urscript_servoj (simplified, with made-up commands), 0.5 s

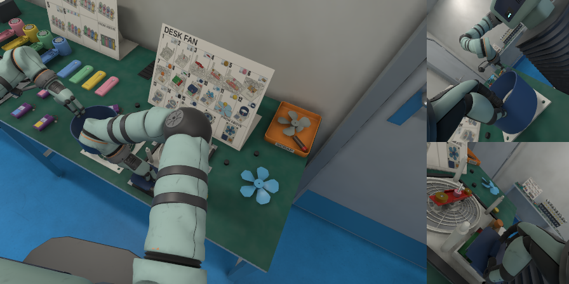R joints 103 19 -103 89 -114 118 -25, 400 -40 50, 0 0 -100, -31 -95 0, 20, tips 14 17 91, 14 60 92, 6 38 52. L joints 62 50 -39 60 -97 113 54, 541 227 112, -8 -27 -96, 27 92 -29, 0, tips 13 -33 104, 18 -41 105, 4 -43 105. Torso joints 223. Base. Camera 127 -276 738, 54 7 -84, 19 -98 4
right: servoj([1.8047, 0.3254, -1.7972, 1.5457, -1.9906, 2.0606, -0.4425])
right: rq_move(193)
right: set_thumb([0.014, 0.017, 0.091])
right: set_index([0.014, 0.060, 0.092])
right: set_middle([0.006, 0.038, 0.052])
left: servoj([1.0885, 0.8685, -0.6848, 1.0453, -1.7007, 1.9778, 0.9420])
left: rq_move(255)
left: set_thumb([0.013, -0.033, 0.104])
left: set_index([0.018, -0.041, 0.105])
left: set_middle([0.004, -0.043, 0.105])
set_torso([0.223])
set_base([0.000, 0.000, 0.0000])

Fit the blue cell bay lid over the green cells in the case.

right: servoj([1.7979, 0.3199, -1.8199, 1.5207, -2.0170, 2.0330, -0.4507])
right: rq_move(241)
right: set_thumb([0.015, 0.034, 0.085])
right: set_index([0.017, 0.043, 0.084])
right: set_middle([0.006, 0.038, 0.053])
left: servoj([1.0882, 0.8686, -0.6842, 1.0447, -1.6995, 1.9789, 0.9411])
left: set_thumb([0.019, -0.070, 0.080])
left: set_index([0.014, -0.009, 0.080])
left: set_middle([0.005, -0.026, 0.092])
